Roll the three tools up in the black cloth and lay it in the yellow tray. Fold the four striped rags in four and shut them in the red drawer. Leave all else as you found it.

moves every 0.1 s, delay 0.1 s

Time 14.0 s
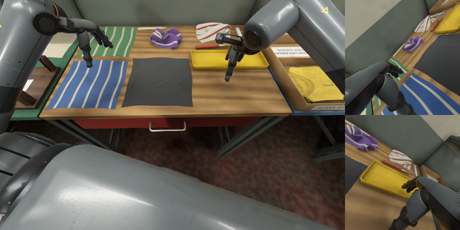C559 R554584355500600500531500595096t517487622i529606624m506607625r482607621e611557272 L432574360500600499470499405096t517513622i529394624m506393625r482393621e382574274 E518560

hold
R500498500 L500498500
R500492500e500492500 L500492500e500492500
R500485500e500485500 L500485500e500484499
R500479500e500479500 L500479499e500479500
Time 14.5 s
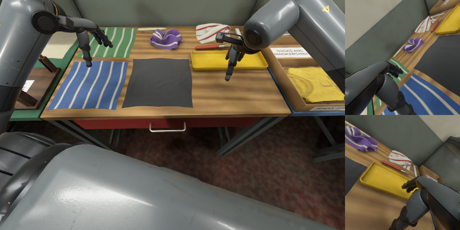C560 R554584355500600500531500595096t517487622i529606624m506607625r482607621e611558272 L432573360500600499470499405096t517513622i529394624m506393625r482393621e382575275 E518560

R500475499e500477501 L500475499e500478502
R500475500e500477501 L500474500e500478503
R500478500e500479500 L500478500e500479501
R500480500e500480500 L500481500e500480500
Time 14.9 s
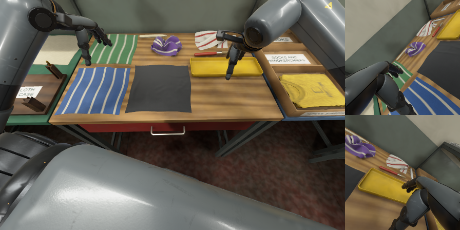C559 R554582355500600500531500595096t517487622i529606624m506607625r482607621e611557272 L432572360500600499470499405096t517513622i529394624m506393625r482393621e382574275 E518560

R500481500e500481500 L500481500e500481500
R500481500e500482500 L500481500e500481500
R500481500e500481500 L500481500e500481500
R500481500e500481500 L500481500e500481500
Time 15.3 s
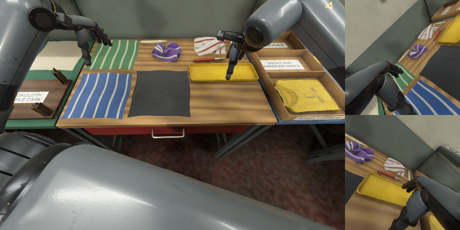C559 R554582355500600500531500595096t517487622i529606624m506607625r482607621e611557272 L432572360500600499470499405096t517513622i529394624m506393625r482393621e382574275 E518560

R500481500e500481500 L500481500e500481500
R500483500e500482499 L500483500e500482499
R500488500e500484498 L500488500e500484496
hold
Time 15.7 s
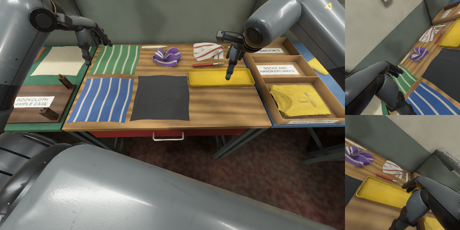C559 R554584355500600500531500595096t517487622i529606623m506607625r482607621e611556272 L432573360500600499470499405096t517513622i529394623m506393625r482393621e382574275 E518560

hold
hold
hold
hold
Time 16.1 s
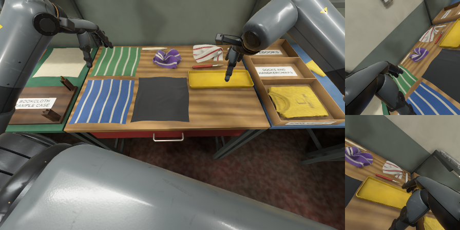C559 R554585355500600500531500595096t517487622i529606623m506607625r482607621e611557272 L432574360500600499470499405096t517513622i529394623m506393625r482393621e382574274 E518560

B501500501
B505500509
B514500525
L499500501 B524501544
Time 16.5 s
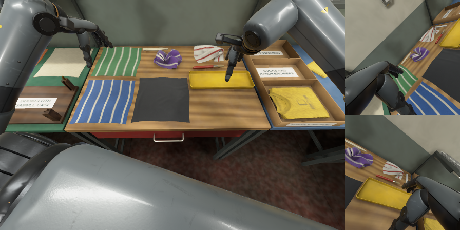C559 R554584355500600500531500595096t517487622i529606623m506607625r482607621e611557271 L432573360500600500470499405096t517513622i529394623m506393625r482393621e382574276 E518560

R498501503 B531502557
B535502564
R498500501 L499501500 B536502564
B535502561
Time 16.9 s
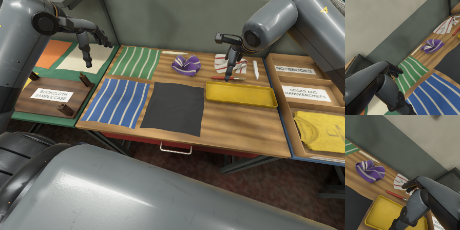C560 R554584355500600500531500595096t517487622i529606623m506607625r482607621e611557267 L432574360500600499470499405096t517513622i529394623m506393625r482393621e383574275 E518560

B530502552
B522501538
R501499498 L500499499 B512501520
hold
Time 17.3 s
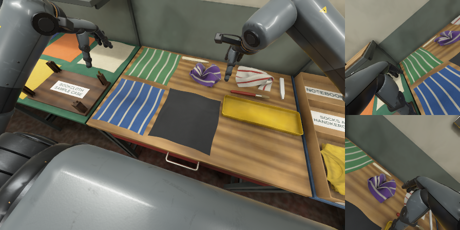C560 R554585355500600499531501595096t517487622i529606623m506607625r482607621e611557270 L432574359500600499470499405096t517513622i529394623m506393625r482393621e382574273 E518560

R502498496 L502497497
hold
hold
hold
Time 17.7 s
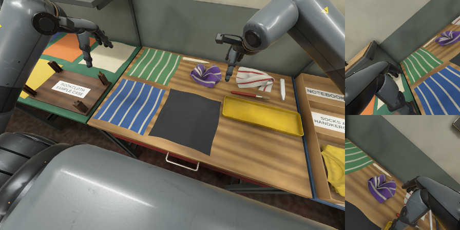C559 R554584355500600500531500595096t517487622i529606623m506607625r482607621e611557272 L432573360500600499470499405096t517513622i529394623m506393625r482393621e382574275 E518560

hold
hold
B500500500 E499500
E484496
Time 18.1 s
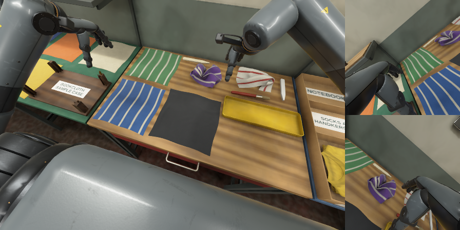C559 R554584355500600500531500595096t517487622i529606623m506607625r482607621e611557272 L432573360500600499470499405096t517513622i529394623m506393625r482393621e382574275 E518560

E459488
E437482
E433481
E451486
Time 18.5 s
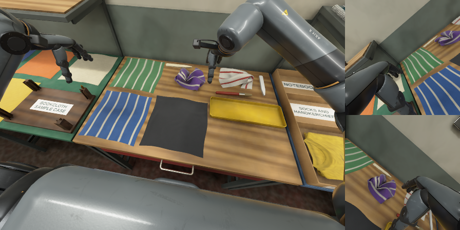C557 R532585362500600500514500599096t517487622i529606623m506607625r482607621e603557290 L412574345500600499487499401096t517513622i529394623m506393625r482393621e377575252 E507557

hold
hold
hold
hold
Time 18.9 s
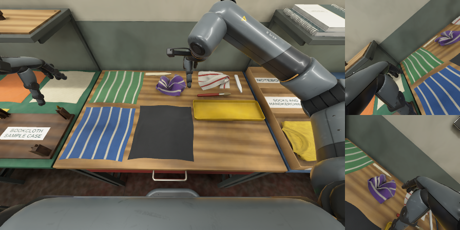C554 R516586365500600500501500600096t517487622i529606623m506607625r482607621e595558302 L398575333500600499500499400096t517513622i529394623m506393625r482393621e376575236 E500555

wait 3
Lm500505500r500501500
Lm500529496r502518501
Lm500553478r504547491
Li500501500m500551461r505561462
Lm500530458r503543447
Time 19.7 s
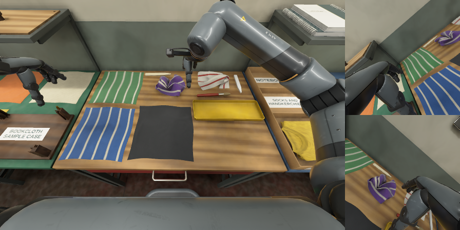C554 R515586365500600500501500600096t517487622i529606623m506607625r482607621e595558302 L398575332500600499500499400086t517513622i529394623m506426618r484417621e376575236 E500555

Lm500510473
Lm500501490
Lm500500497r500500495
hold
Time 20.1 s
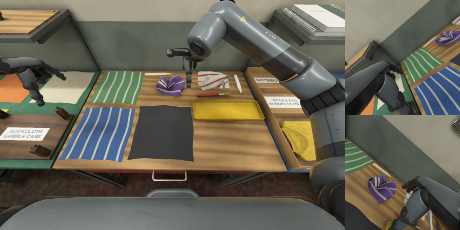C554 R515586365500600500501500600096t517487622i529606623m506607625r482607621e595558302 L398575332500600499500499400071t517513622i529395624m506456576r487460569e376575236 E500555

Rm500495500r500499500 Lm500501499
Rm500471496r502482501
Rm500447478r504452490
Ri500499500m500449461r505439462
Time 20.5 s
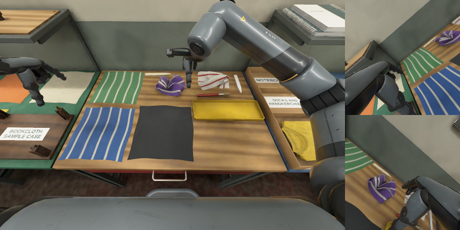C554 R515586365500600500501500600092t517487622i529606623m506586623r483594622e595558302 L398575332500600499500499400071t517513622i529395624m506456575r487460567e376575236 E500555

Rm500470458r503459451
Rm500490473r501484464
Rm500499490r500498482
Rm500499497r500500492
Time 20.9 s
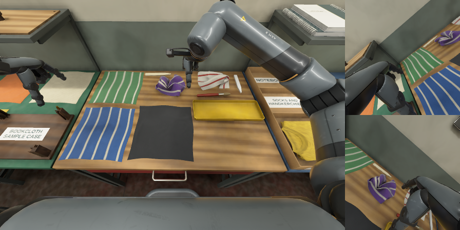C554 R515586365500600500501500600071t517487622i529605624m506544577r487540573e595558302 L398575332500600499500499400071t517513622i529395624m506456575r487460567e376575236 E500555

Rt500501500r500500496 Lt500499500
R503500501500501500500r500500498 L503500502
R506500502500503500500t500503501i500497501 L507500504t500497501i500503501
R510500503500505500500t500503501 L512500508t500497501
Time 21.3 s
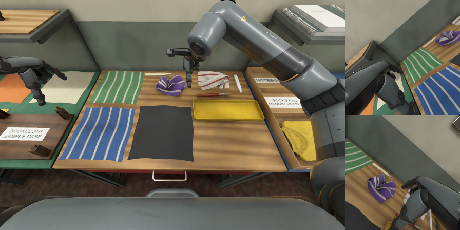C554 R516586365500600500502500600070t517488622i529605624m506543575r487540567e595558302 L399575333500600499500499400070t517512622i529395624m506456575r487460567e376575236 E500555

R513500504500507500500t500504501i500495501 L517500511t500496501i500505501
R516501505500509500500t500505501i500493501m500500499 L520500514t500496501i500506501
R518501506500509500500i500496501 L521501515t500496501i500504501
R518501506500509500500t500505501i500497501 L521501516t500495501i500503501
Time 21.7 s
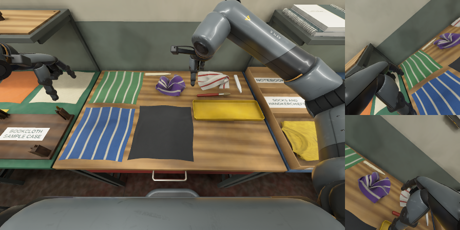C554 R522586367500600500513500599061t517493623i528598625m506543575r487540567e596557301 L406575338500600499500499400062t517507623i528402625m506456575r487460567e374571241 E500555

R518501506500510500500t500509501i500492501m500500499r500500498 L521502516t500489502i500509502m500500498r500500498
R518501507500511500500t500503500i500497500m500500501r500499500 L521502517t500497500i500503500m500499500r500499500
R519501507500511500500t500508501i500493501m500500499r500500499 L521503518t500499499i500500499m500500501r500500501
R520502507500511500500t499498499i500503499m500500501r500500501 L522503519i500498499m500500501r500500501
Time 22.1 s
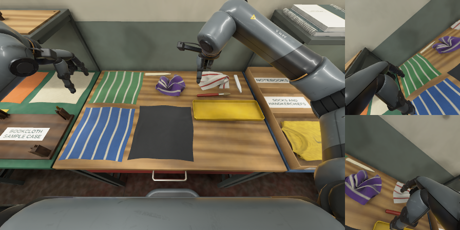C554 R530586370500600500529500596051t517500624i528592626m506543575r487540566e599556300 L416576346500600499500499400052t517500625i528408626m506456574r487459566e373565249 E500555

R520503508500511500500t500501499i500500499 L523504519t500499499i500501499
R521503508500512499500t500500499e502503498 L524504521t500496499i500503500
R522503509500512499500t500503498i500497499 L524505522t500495497i500503499
R522504509500513500500t500505495i500496497 L524506523t500494494i500504497
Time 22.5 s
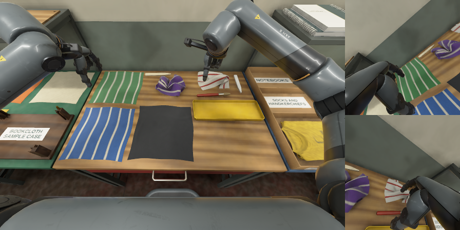C554 R539588373500600500545500589049t517502624i528591625m506543575r487540566e600556299 L426578355500600499500499400049t517498623i528408625m506456575r487460567e374560260 E500555

R523504510500514500500t500505493i500495494 L525507524t500495493i500505495
R525505510500514500500t500504493i500495493 L526507526t500496493i500505493
R526505511500515500500t500504493i500496493 L527508527t500496493i500504493
R527506511500516500500t500504493i500496493e499493502 L527509529502500500500t500496494i500504493
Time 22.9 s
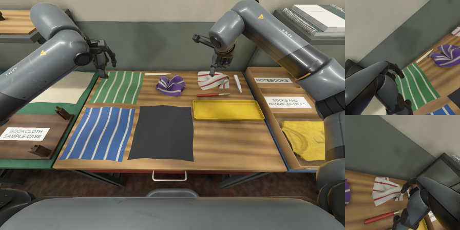C554 R550590377500600500563500578039t517509616i527584618m506543575r487540566e600556298 L437581366500600499500499400038t517491615i527416618m506456575r487460567e380563274 E500555

R527507512500517499500t500506499i500494499m500500499r500500499e500488502 L527510530t500495494i500504493
R527507512500517499500t501514498i499486497m500500497r500500497e498491503 L527511530i500505494
R528507512500517500500t500504496i500497495m500501500r500500501e497497503 L526512531t500494499i500506499m500500498r500500499
R528508513500517500500m500500501e496494504 L526513532t500499500i500501499m500500499r500501500
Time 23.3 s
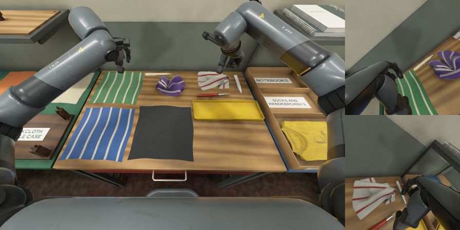C554 R562593383500600500581500559022t518519611i526573613m506544573r487540565e600553299 L449586379500600500500500400030t518485608i527422610m506456575r487460567e390567288 E500555

R528509513500517500500t499499497i500502497r500500502e495492505 L525513532t500498499i500502499r500500499
R527509513501516500500 L524515532t500492498i499507497m500500499r500500498
R526513513501516500500i500498500 L523518532t500497500i500502500m500500501r500499500
R525517513500516499500t500501500i500498500e488498509 L522521532t500498500i500502500m500500501r500500501
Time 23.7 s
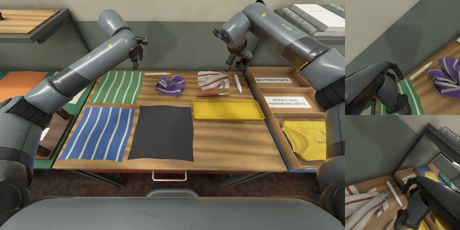C554 R575597388499600500593501537024t517519607i527575609m506544575r487540567e598551301 L459592393499600500500500400021t518479607i526428608m506456574r487460565e403568299 E500555

R525520512500516499500t501505499i500495499m500500498r500500498e487498509 L520525531t500497500i500504499m500500498r500500498
R524521512500516500500t500501500i500499500m500501500r500500499 L518528530t500501500i500501500m500500501r500500501
R522523512500515500500t501504499i500496499m500500499r500500499 L516529530t500499500i500503500m500501500r500500501
R521523512501514500500t500499501i500499501m500500501r500500501 L515529529t500501500i500499501m500500502
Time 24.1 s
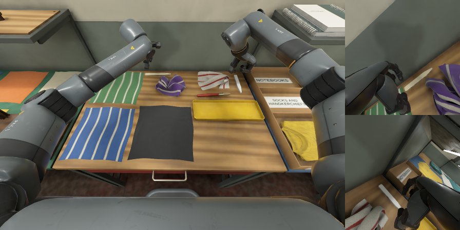C554 R586606394500600499599501513020t517522607i526571608m506544574r487540566e592552305 L468603406499600500500500400019t518478607i526429608m506456574r487460566e417569307 E500555

R520521511501513500500t500501500i500498500 L514528527
R516516509500510499500t500504500i500495499m500500498r500500498 L511522521
R510511506500507499500t499500500i500501500m500500501r500500501 L507515514
R505506503t500499501i500502501m500500501r500500501 L502509509
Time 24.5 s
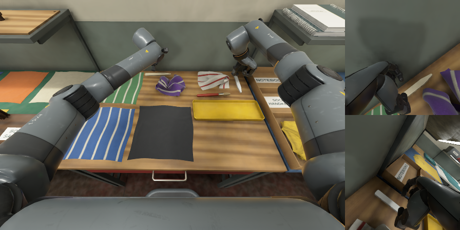C554 R593614398500600499600500495015t518524607i526567608m506544573r487540565e581554311 L474613417499600501500501400017t518478607i526434609m506456575r487460566e431569312 E500555

Li501493500
R502505503500501500500t500499500 L501508506497500500500i501491500
R502504503 L501507506i501490501
L501507506i501488501
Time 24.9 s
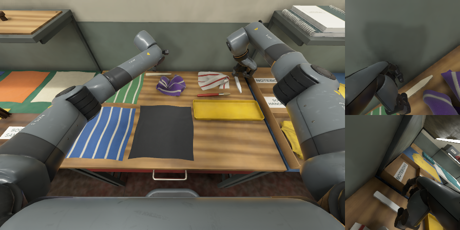C554 R595615399500600501600500492018t517523608i526570609m506544575r487540567e579554313 L475614418500600504500504400016t518478607i526436608m506456575r487460566e433570313 E500555

R501503504 Li501487501
L502507502i502486501
L502506498i502485501
R500504503 L501505495i501487501
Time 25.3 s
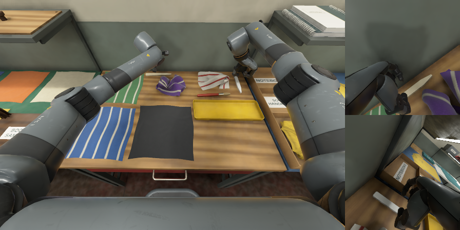C554 R595615399500600501600500492018t517522607i526570609m506544575r487540567e579554313 L475614417500600504500504400019t518478607i526430609m506456575r487460566e432571312 E500555

L500503493
R499501501 L499501494i501495500
Li500501500
R498499501500499500500 L497500498i499508500
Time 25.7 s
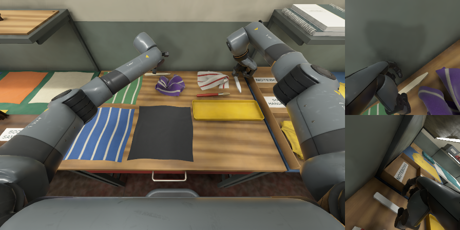C554 R594616398500600500600500493018t517522607i526570609m506544575r487540567e578554311 L475615413500600501500501400024t518478607i527419609m506456575r487460566e429572310 E500555

R498499501 L497500499i499509500
hold
hold
R501504499 L499502500
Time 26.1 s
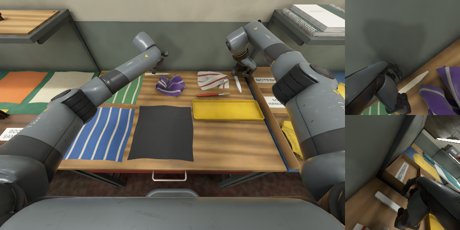C554 R594615399500600500600500493018t517522607i526570609m506544575r487540567e578554312 L474615413500600500500500400020t518478607i526428609m506456575r487460566e429572310 E500555

R501508499 L499506500
R501512499 L498511499
R502515500 L498514499
R501516500 L497514500
